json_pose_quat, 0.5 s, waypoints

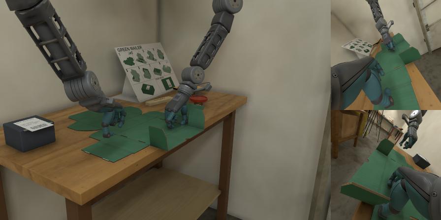R -63 -74 -2, 0 1 -100, 16 99 1, 24, tips 17 20 106, 16 74 107, 6 44 74, -10 40 66. L -23 223 63, 4 -15 -99, -23 96 -15, 25, tips 17 -19 106, 16 -75 108, 6 -44 74, -10 -40 66. Base. Camera -665 870 419, 55 -78 -30, -82 -57 1
{"right": {"position": [-0.063, -0.074, -0.002], "rotation": [0.002, -0.081, -0.997, -0.004], "gripper": 0.024, "thumb": [0.017, 0.020, 0.106], "index": [0.016, 0.074, 0.107], "middle": [0.006, 0.044, 0.074], "ring": [-0.010, 0.040, 0.066]}, "left": {"position": [-0.023, 0.223, 0.063], "rotation": [0.011, -0.114, 0.990, -0.077], "gripper": 0.025, "thumb": [0.017, -0.019, 0.106], "index": [0.016, -0.075, 0.108], "middle": [0.006, -0.044, 0.074], "ring": [-0.010, -0.040, 0.066]}, "base": [0.000, 0.000, 0.000]}

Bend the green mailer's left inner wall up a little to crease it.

{"right": {"position": [-0.064, -0.077, -0.013], "rotation": [0.002, -0.083, -0.997, 0.004], "gripper": 0.034, "thumb": [0.021, 0.017, 0.107], "index": [0.014, 0.086, 0.113], "ring": [-0.010, 0.040, 0.067]}, "left": {"position": [-0.009, 0.276, 0.006], "rotation": [0.009, -0.081, 0.994, -0.072], "thumb": [0.017, -0.019, 0.107], "middle": [0.007, -0.044, 0.074]}}
